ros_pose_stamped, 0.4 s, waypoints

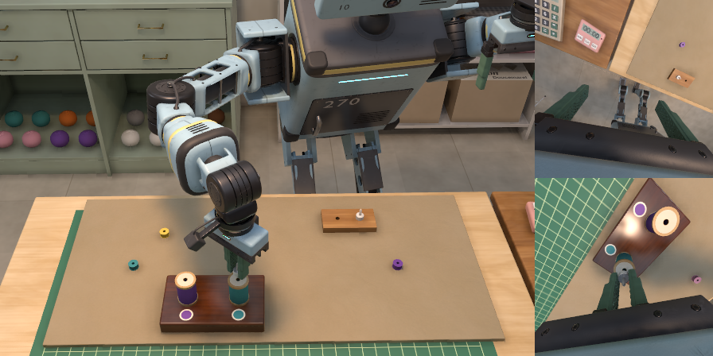R 604 -396 133, -1 -1 -100, -76 -64 1, 16. L 422 181 360, 0 0 -100, 0 -100 0, 110. Base. Camera 1319 -475 996, -73 14 -67, 19 98 0
right_pose: {position: {x: 0.6045, y: -0.3959, z: 0.1326}, orientation: {x: 0.907, y: -0.421, z: -0.002, w: 0.004}}
right_gripper: {position: 0.0164}
left_pose: {position: {x: 0.4224, y: 0.1809, z: 0.3604}, orientation: {x: 1.000, y: 0.000, z: -0.001, w: 0.000}}
left_gripper: {position: 0.1100}
base: {forward: 0.0000, left: 0.0000, turn_left: 0.000}

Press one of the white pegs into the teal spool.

right_pose: {position: {x: 0.6021, y: -0.3974, z: 0.1186}, orientation: {x: 0.905, y: -0.426, z: -0.002, w: 0.002}}
right_gripper: {position: 0.0084}
left_pose: {position: {x: 0.4224, y: 0.1812, z: 0.3607}, orientation: {x: 1.000, y: 0.001, z: 0.000, w: 0.000}}
base: {forward: 0.0001, left: 0.0005, turn_left: 0.000}
